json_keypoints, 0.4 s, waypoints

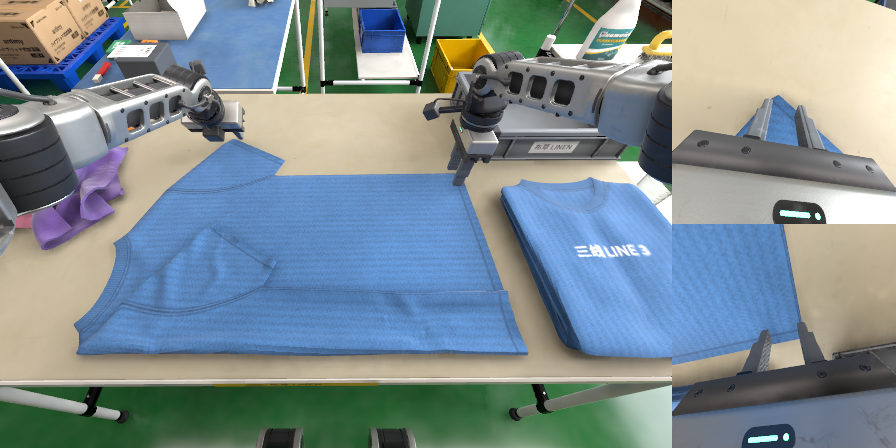R 596 -254 30, -1 0 -100, 100 0 -1, 37. L 715 246 39, 56 0 -83, 0 -100 0, 33. Base. Head 0 53. Camera 114 0 484, 60 0 -80, 0 -100 0
{"right": {"points": [597.0, -254.1, 150.2, 567.8, -253.6, 30.4, 625.0, -253.7, 30.1]}, "left": {"points": [648.6, 246.4, 138.8, 715.3, 219.5, 39.2, 715.3, 272.5, 39.0]}, "base": [0.0, 0.0, 0.000], "head": [0.001, 0.922]}

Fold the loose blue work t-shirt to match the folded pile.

{"right": {"points": [597.2, -254.0, 131.1, 568.0, -253.4, 11.2, 625.3, -253.5, 11.0]}, "left": {"points": [652.9, 245.9, 115.6, 720.0, 219.3, 16.2, 720.1, 272.3, 16.2]}, "base": [-0.2, 0.0, 0.000]}
